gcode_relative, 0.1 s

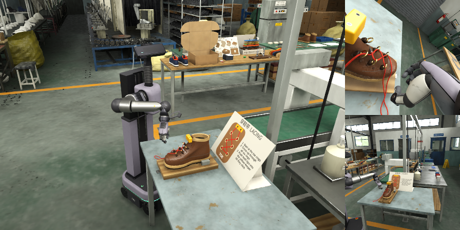R 519 -298 163, 2 15 -99, 47 -87 -13, 14, tips 14 21 90, 14 58 92, 5 37 62, -8 34 55. Base. Camera 1423 -1220 968, -61 66 -44, 74 68 -1

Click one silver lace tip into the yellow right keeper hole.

G91 G1 X-0.4 Y-0.2 Z0.4 A0.0 B0.0 C0.0 S14.0
